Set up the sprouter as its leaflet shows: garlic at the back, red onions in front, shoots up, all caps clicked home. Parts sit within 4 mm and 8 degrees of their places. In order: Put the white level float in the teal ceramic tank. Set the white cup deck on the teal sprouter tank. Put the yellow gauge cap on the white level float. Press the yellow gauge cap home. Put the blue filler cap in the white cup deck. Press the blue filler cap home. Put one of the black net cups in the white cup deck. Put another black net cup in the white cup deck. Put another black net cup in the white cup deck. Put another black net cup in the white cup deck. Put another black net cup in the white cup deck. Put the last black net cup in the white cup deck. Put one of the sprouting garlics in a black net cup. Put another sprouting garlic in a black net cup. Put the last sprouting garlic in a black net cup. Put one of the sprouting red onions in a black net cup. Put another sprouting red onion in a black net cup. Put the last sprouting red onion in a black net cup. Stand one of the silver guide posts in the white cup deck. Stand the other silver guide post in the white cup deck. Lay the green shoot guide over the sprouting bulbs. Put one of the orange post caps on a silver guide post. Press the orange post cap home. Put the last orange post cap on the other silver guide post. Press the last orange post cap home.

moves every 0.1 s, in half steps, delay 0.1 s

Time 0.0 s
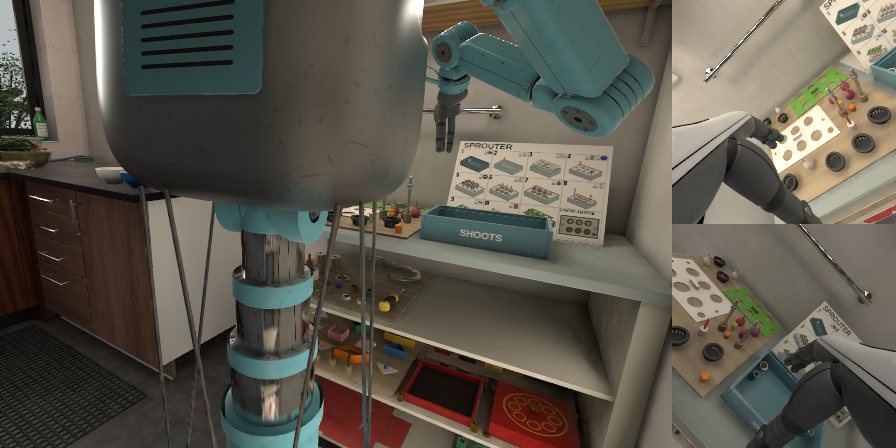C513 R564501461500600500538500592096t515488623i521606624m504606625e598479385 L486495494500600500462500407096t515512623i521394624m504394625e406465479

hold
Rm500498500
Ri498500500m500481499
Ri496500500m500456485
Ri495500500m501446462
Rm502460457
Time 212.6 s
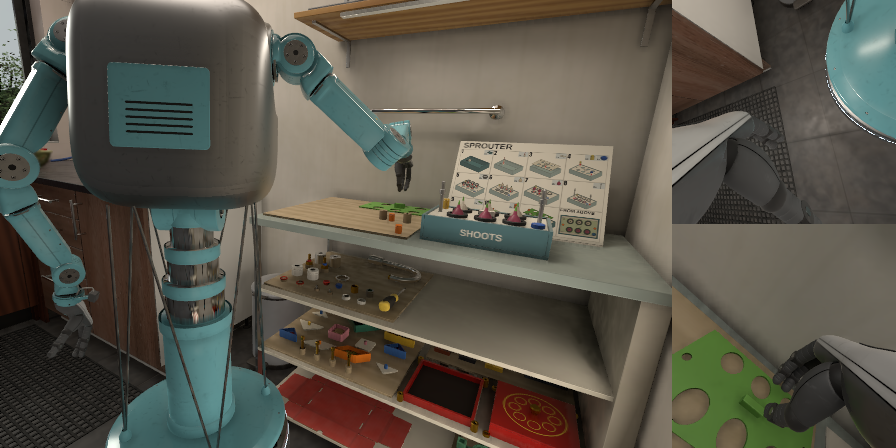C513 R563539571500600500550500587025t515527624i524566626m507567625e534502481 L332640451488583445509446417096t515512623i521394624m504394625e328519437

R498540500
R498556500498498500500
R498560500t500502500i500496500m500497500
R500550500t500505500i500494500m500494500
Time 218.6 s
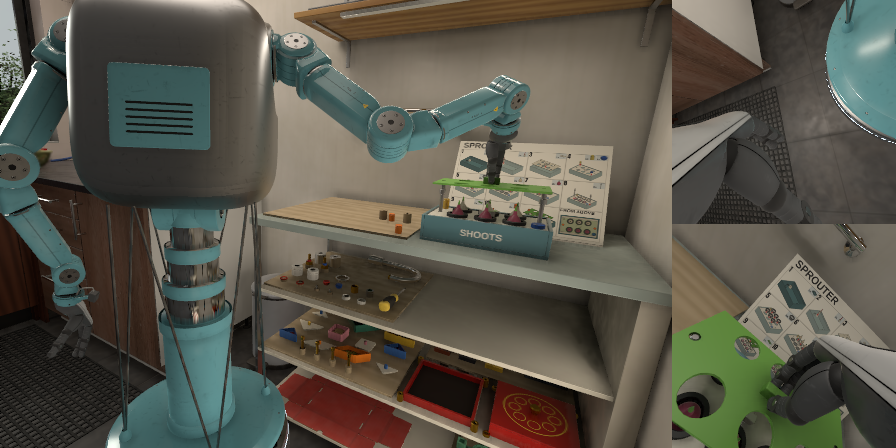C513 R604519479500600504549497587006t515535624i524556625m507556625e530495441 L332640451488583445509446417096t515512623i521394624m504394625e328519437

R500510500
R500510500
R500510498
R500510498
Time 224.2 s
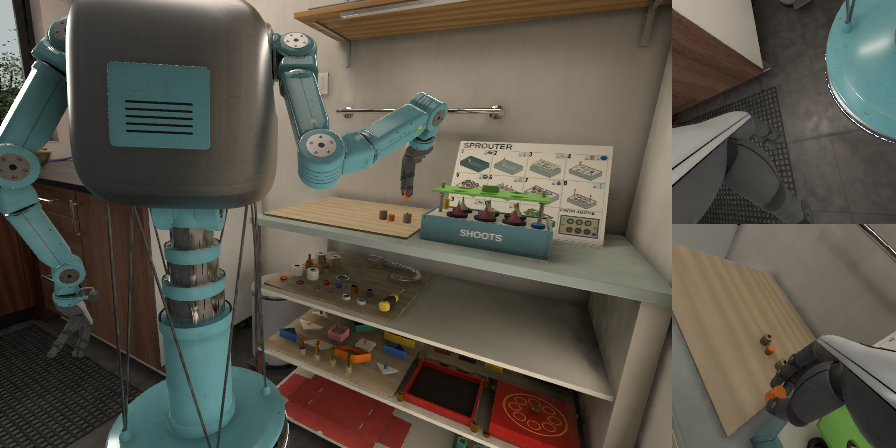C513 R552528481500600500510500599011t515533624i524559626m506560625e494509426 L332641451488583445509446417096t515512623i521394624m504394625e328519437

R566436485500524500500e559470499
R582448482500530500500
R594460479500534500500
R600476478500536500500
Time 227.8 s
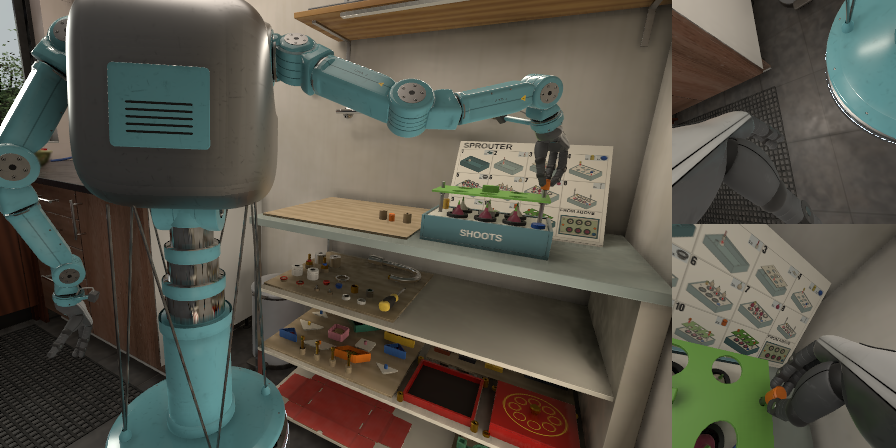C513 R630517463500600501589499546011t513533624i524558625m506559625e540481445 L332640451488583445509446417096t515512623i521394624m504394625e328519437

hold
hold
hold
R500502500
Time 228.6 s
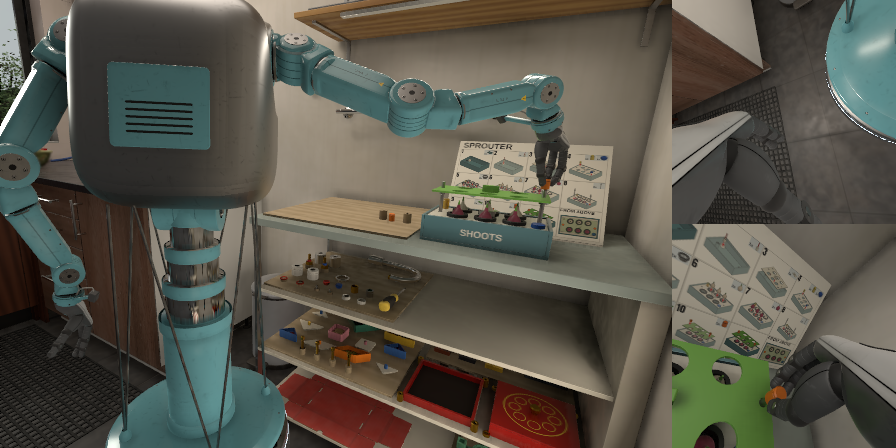C513 R630518464501600502588499547011t513533624i524558625m506560625e540481445 L332640451488583445509446417096t515512623i521394624m504394625e328519437

R500512500
R500512500
R500512500
R500512500
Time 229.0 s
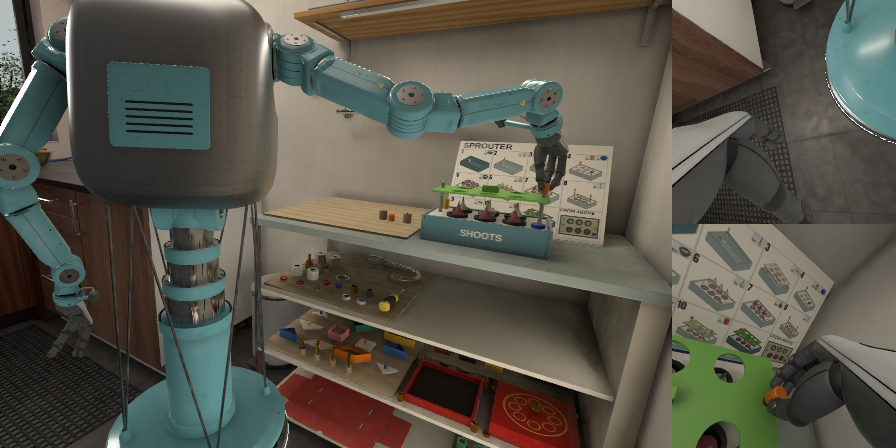C513 R630520464501600502588499547011t514533624i524558626m506560625e540482445 L332640451488583445509446417096t515512623i521394624m504394625e328519437

R500512500
R500510500
hold
hold
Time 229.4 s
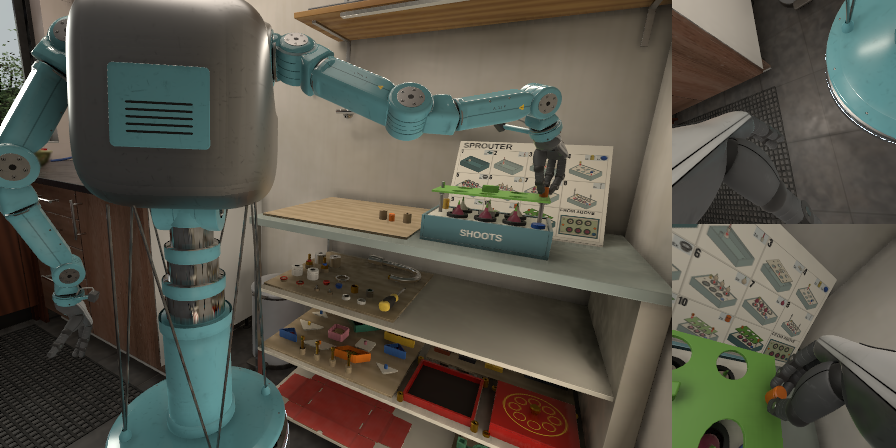C513 R630522464501600502588499547011t514533624i524558626m506560625e539483446 L332640451488583445509446417096t515512623i521394624m504394625e328519437

Rt502507498i499496499m500497499
Rt501502500i500499500m500499500
Rt500499500i500501500m500501500
Rt500499500i500501500m500501500
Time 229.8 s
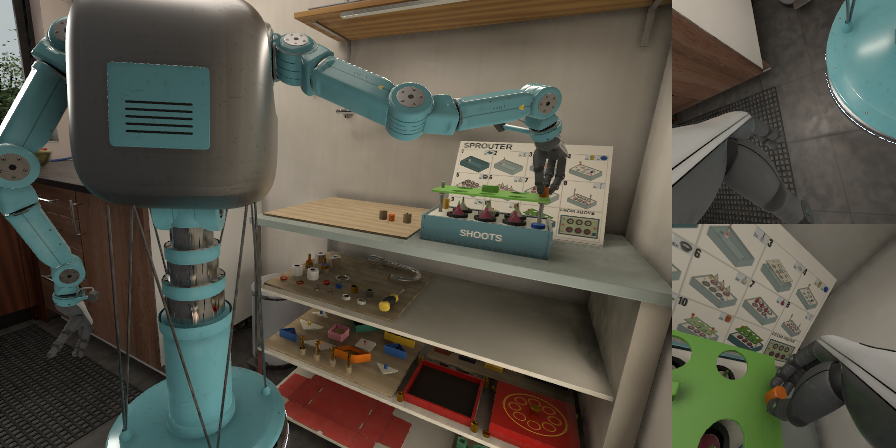C513 R630522464501600502588499547012t514532624i524559626m507560625e539483446 L332641451488583445509446417096t515512623i521394624m504394625e328519437

Rt500498500i500502500m500502500
Rt500498500i500503500m500503500
Rt500495500i500507500m500506500
Rt501496500m500504500
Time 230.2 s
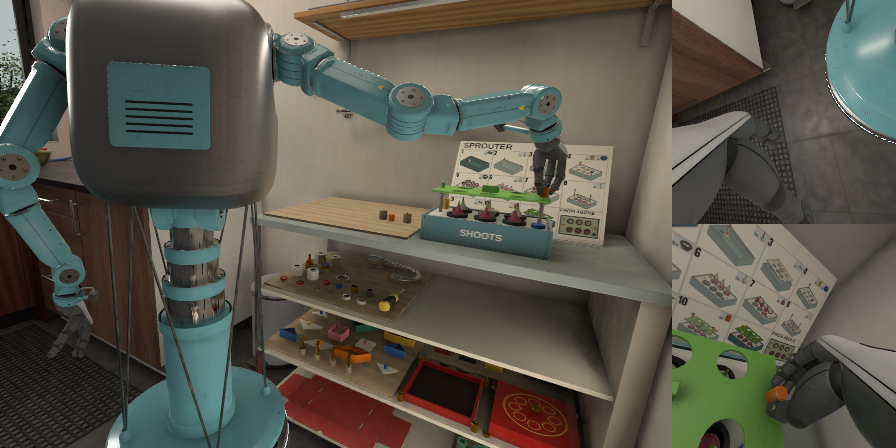C513 R630523464501600502588499547017t513530624i524562626m507563625e539483446 L332640451488583445509446417096t515512623i521394624m504394625e328519437

hold
Rm500501500
R500496500t501500500
R500480500
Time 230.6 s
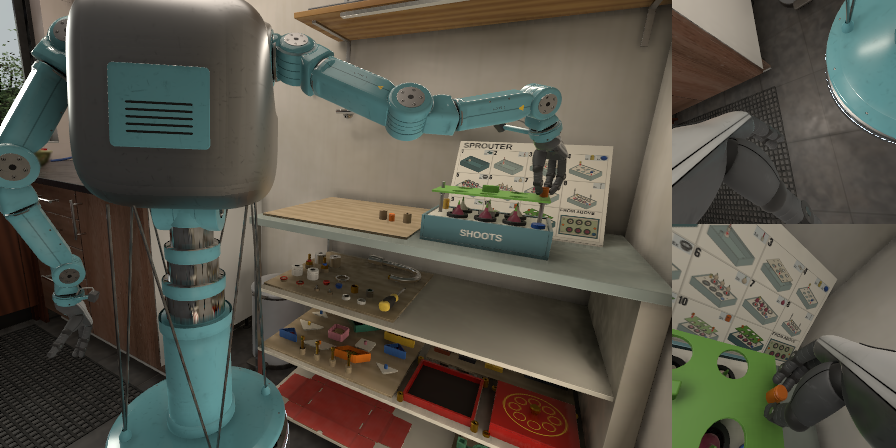C513 R630523464501600502588499547025t514527624i524567626m507567625e539483446 L332640451488583445509446417096t515512623i521394624m504394625e328519437

R502466502
R516472509498500500500
R530488514
R525502513498500500500
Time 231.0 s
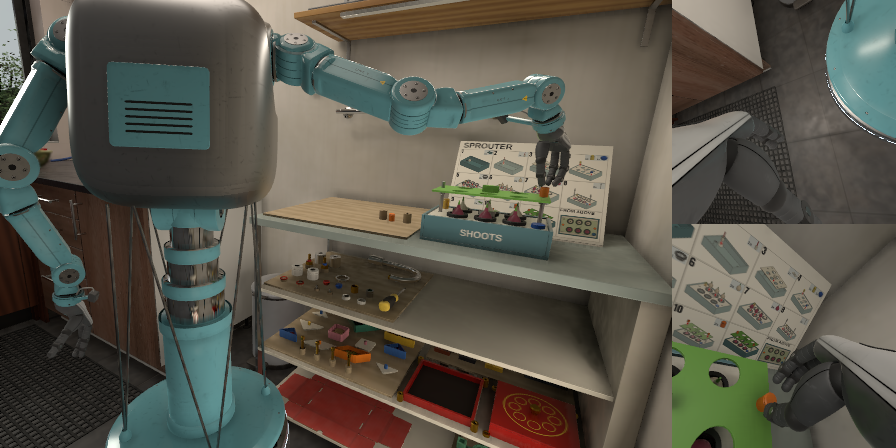C513 R633518465501600501588499547025t515527624i524567626m507567625e541480446 L332641451488583445509446417096t515512623i521394624m504394625e328519437

R512510506
R504512501
R502510500
R500512498
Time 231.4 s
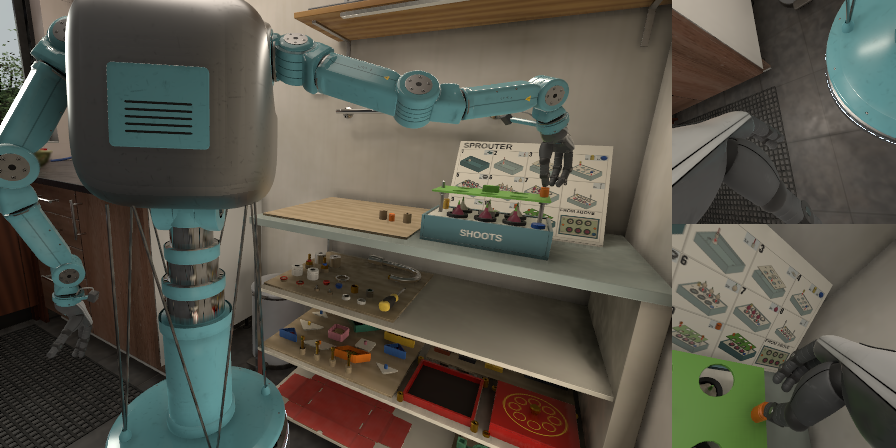C513 R635518466500600500588499547025t515527624i524567626m507567625e544476451 L332641451488583445509446417096t515512623i521394624m504394625e328519437

R500514498
R500516498
R502518498
R501520496
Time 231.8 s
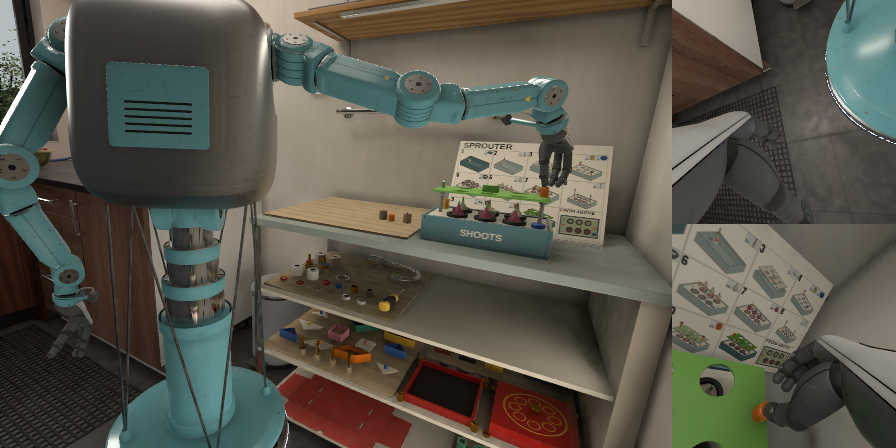C513 R635518466500600500588499547025t515528624i524567626m507567625e544476451 L332641451488583445509446417096t515512623i521394624m504394625e328519437

R501522496t500499501
R501524496t500498501
R501526496
R501526494
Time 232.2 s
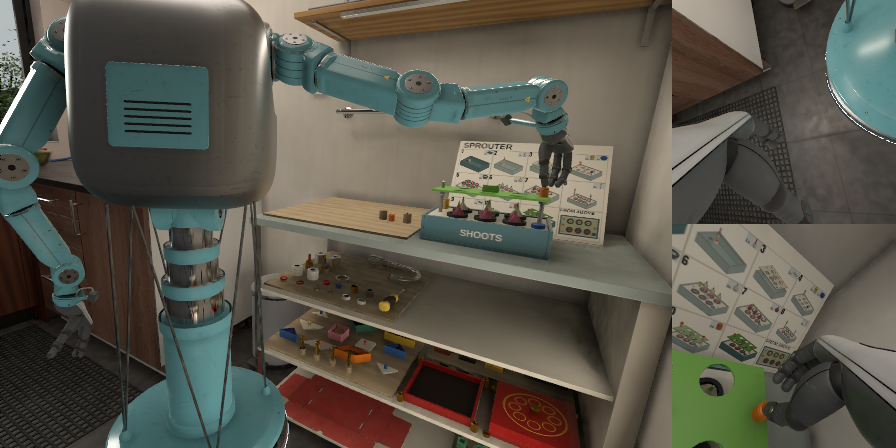C513 R635519467500600500588499547024t515528624i524567626m507567625e545476451 L332641451488583445509446417096t515512623i521394624m504394625e328519437

hold
Rt500497501
hold
Rt499497501
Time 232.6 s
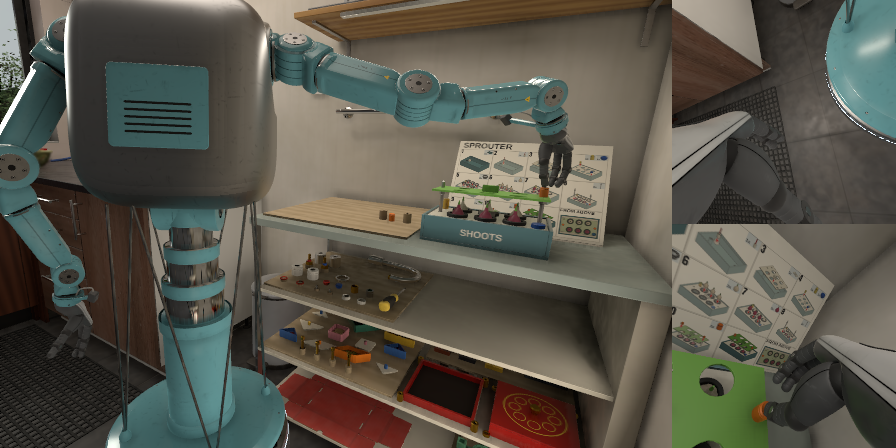C513 R635519467500600500588500547024t515528624i524567626m507567625e545476452 L332641451488583445509446417096t515512623i521394624m504394625e328519437

R501514494
R501494494t499496501
R488474503500500500500t500495501m500501500
R466458520502494498500t500498500
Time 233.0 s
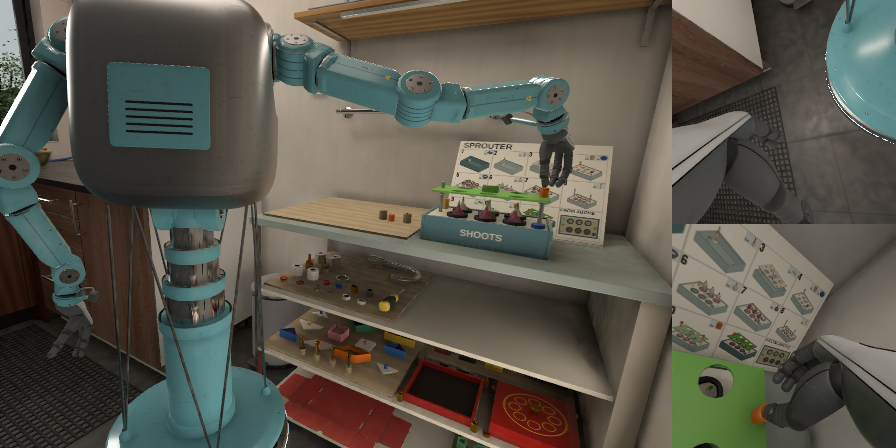C513 R635518466499600500588500547027t514525625i524567626m507567625e544476451 L332640451488583445509446417096t515512623i521394624m504394625e328519437

R438462534500490498500t501501499
R420482546500486500500
R410498555500484502500
R404502558500484502500
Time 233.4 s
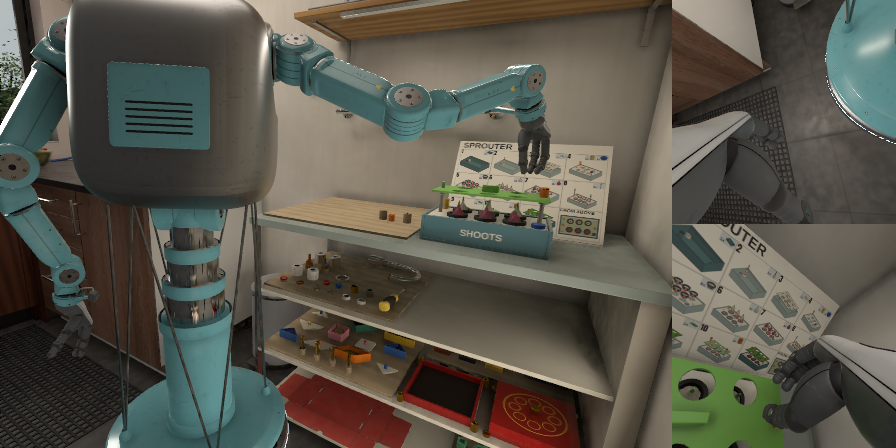C513 R622511474501600500585499553027t515525624i524567626m507568625e538484443 L332640451488583445509446417096t515512623i521394624m504394625e328519437

R404500558502484502500
R404500558502482502500
R404500558500482502500
R406500556500484502500
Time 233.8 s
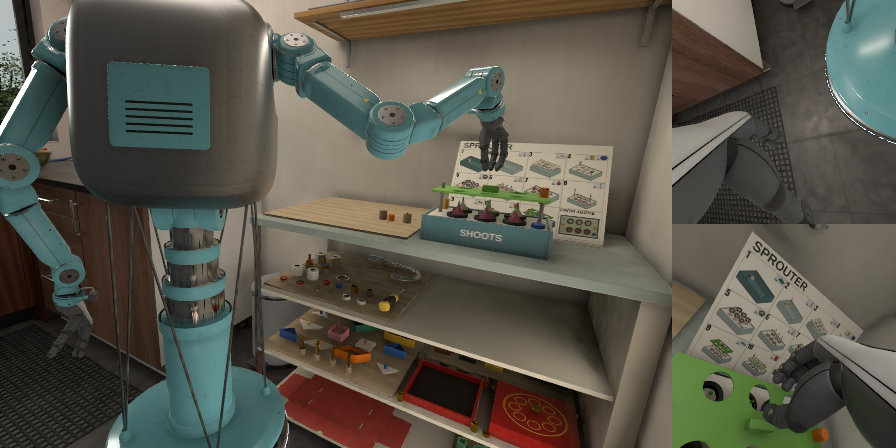C513 R602511486501600500578499563027t515525624i524567626m507568625e529493438 L332640451488583445509446417096t515512623i521394624m504394625e328519437

R406500556501484504500
R406500558501484504500
R406500558500482502500
R406500558500482502500
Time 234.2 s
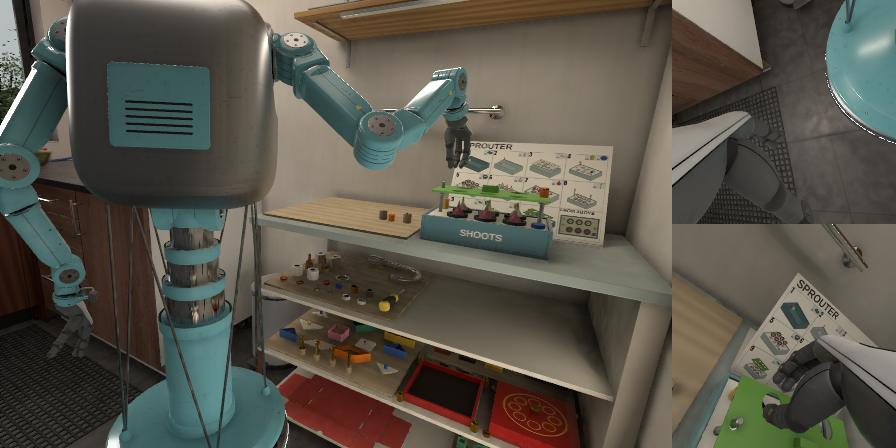C513 R583511498501600500570499571027t515525624i524567626m507568625e523499436 L332640451488583445509446417096t515512623i521394624m504394625e328519437

R404500558500484502500
R406500558500484502500
R408510555500484502500
R412524555500484502500
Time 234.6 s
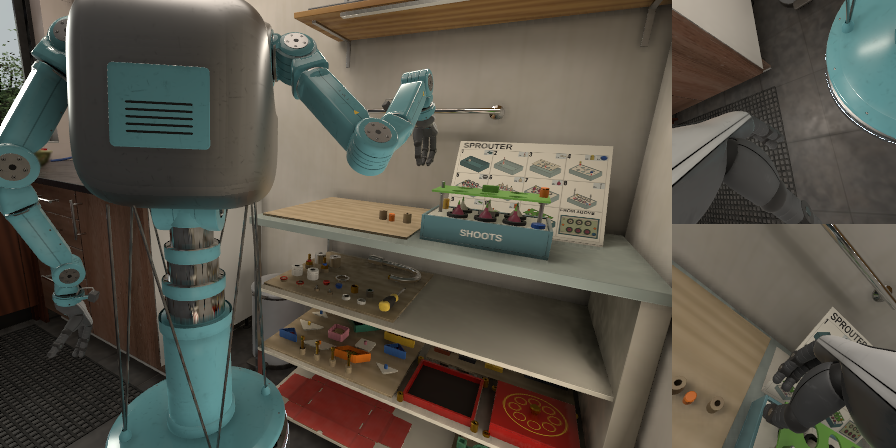C513 R563511510501600500561499579027t515525624i524567626m507568625e521502437 L332640451488583445509446417096t515512623i521394624m504394625e328519437

R424546546500486502500
R442572535500490502500
R464588522500494500500
R484592510
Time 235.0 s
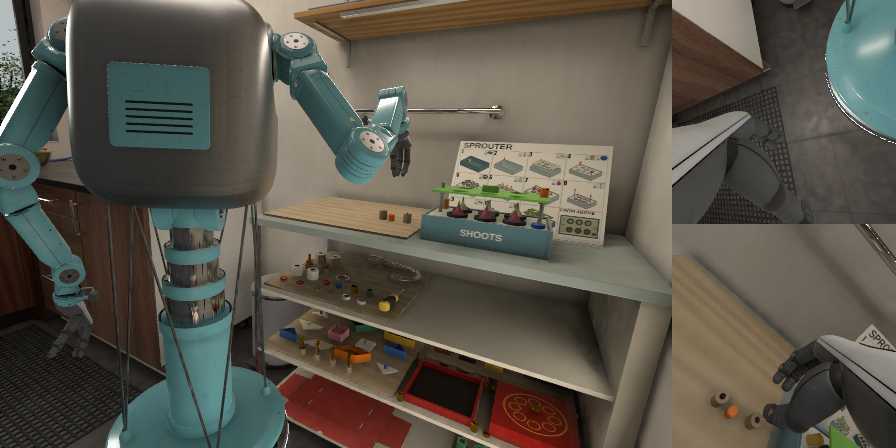C513 R548523519500600500554500584027t515525624i524567626m507568625e516507438 L332640451488583445509446417096t515512623i521394624m504394625e328519437

R497578503
R500558500
R500534500
R500516498
